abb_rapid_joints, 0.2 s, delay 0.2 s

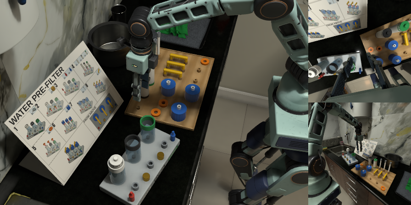R joints -31 31 -31 91 17 62 10, 555 80 206, 3 -1 -100, -24 -97 0, 54. Torso joints 405. Base. Camera 370 883 1082, 11 -65 -75, -98 -17 0
MoveAbsJ [-31.3,31.0,-31.0,90.5,16.9,61.5,10.1], vmax, fine, tool0;
g_MoveTo 54.3;
Set_torso [405.2];
Set_base [0.0,0.0,0.0];

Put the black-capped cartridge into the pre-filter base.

MoveAbsJ [-18.1,35.6,-31.5,86.3,19.4,63.3,-5.0], vmax, fine, tool0;
